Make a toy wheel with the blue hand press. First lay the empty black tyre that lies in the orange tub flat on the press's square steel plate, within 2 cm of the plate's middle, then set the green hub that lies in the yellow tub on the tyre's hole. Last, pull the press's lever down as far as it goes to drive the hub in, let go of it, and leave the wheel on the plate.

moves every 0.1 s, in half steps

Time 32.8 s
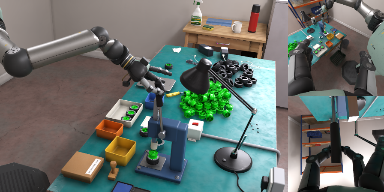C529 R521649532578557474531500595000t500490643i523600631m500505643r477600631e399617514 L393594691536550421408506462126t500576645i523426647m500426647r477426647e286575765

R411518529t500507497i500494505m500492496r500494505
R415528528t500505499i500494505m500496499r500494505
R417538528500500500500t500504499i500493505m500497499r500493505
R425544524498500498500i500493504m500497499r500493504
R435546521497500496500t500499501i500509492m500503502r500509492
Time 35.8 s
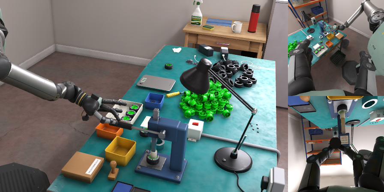C529 R480691546586541471531501595009t500487645i523600632m500513647r477597633e384617505 L393594691536549421408506462126t500576645i523426647m500426647r477426647e286575765

R506458499503498504500t500498500m500502500
R506458497503498506500t500496500m500504500
R508458497503500506500t500491499i500501499m500506499r500502498
R510460496501500506500t500488499i500502498m500509499r500503497
R512462496501500506500t500485499m500510500r500504497
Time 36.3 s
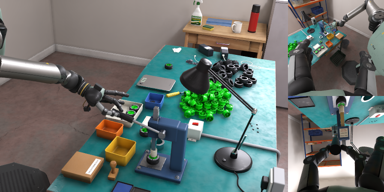C529 R482680545585545473531500595024t500478645i523600631m500520647r477599632e378614503 L393594691536549421408506462126t500576645i523426647m500426647r477426647e286575765

R513462494503502506500t500483498i500502498m500511500
R513462494503502506500t500489500m500511500r500502499
R509462494501500504500t500492500i500501499m500511500
R496466499501500504500t500492501m500511500
R479470506m500508500e500508498
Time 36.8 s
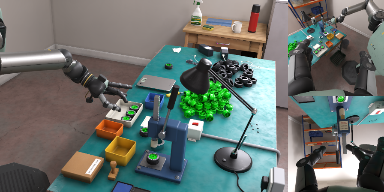C529 R485671544583550473531500595056t500462645i523602629m500536647r477603629e378615503 L393594691536549421408506462126t500576645i523426647m500426647r477426647e286575765

R463474512500500502500
R456480513
R463486510
R477490508m500501500
hold
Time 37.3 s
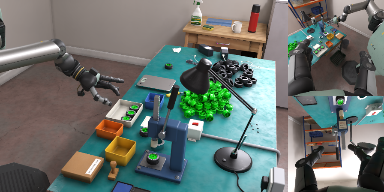C529 R476666547582550474531500595065t500458645i523602629m500540647r477603629e376616502 L393594691536549421408506462126t500576645i523426647m500426647r477426647e286575765

hold
hold
hold
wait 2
R496500501
hold
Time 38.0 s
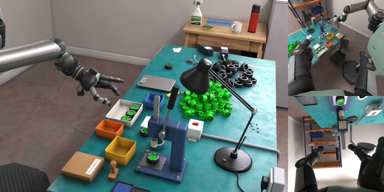C529 R476666547582550474531500595065t500458645i523602629m500541647r477603629e376616502 L393594691536549421408506462126t500576645i523426647m500426647r477426647e286575765

hold
hold
hold
hold
hold
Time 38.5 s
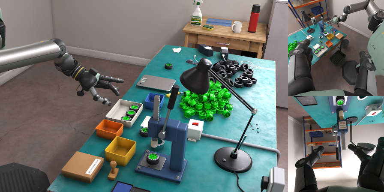C529 R476666547582550473531500595065t500458645i523602629m500541647r477603629e376616502 L393594691536549421408506462126t500576645i523426647m500426647r477426647e286575765

hold
hold
hold
hold
hold
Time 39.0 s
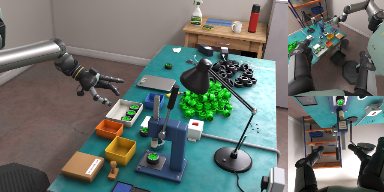C529 R476666547582550473531500595065t500458645i523602629m500541647r477603629e376616502 L393594691536549421408506462126t500576645i523426647m500426647r477426647e286575765

done
